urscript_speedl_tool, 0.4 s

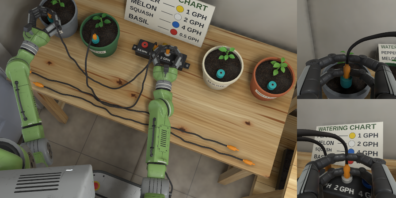R 78 1349 626, 12 -1 99, 99 0 -12, 0, tips 19 -8 128, 18 6 129, -18 13 129, -18 -12 129. L -362 1254 728, 39 -2 92, 92 -1 -39, 2, tips 18 10 128, 18 -8 129, -18 -12 128, -18 13 129. Base. Camera 2226, 0 96 29, 100 0 0

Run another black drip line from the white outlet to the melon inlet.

speedl(in_tool([0.001, 0.001, -0.044, 0.00, 0.00, 0.00]), a=5) # right
rq_move(206) # right
set_thumb([0.000, -0.017, 0.005]) # right
set_index([0.000, 0.036, 0.008]) # right
set_middle([0.000, 0.024, 0.010]) # right
set_ring([0.000, -0.022, 0.009]) # right
speedl(in_tool([0.003, 0.001, -0.061, 0.00, 0.00, 0.00]), a=5) # left
rq_move(201) # left
set_thumb([0.000, 0.018, 0.006]) # left
set_index([0.000, -0.026, 0.009]) # left
set_middle([0.000, -0.026, 0.009]) # left
set_ring([0.000, 0.023, 0.009]) # left
set_base([0.000, 0.000, 0.000])
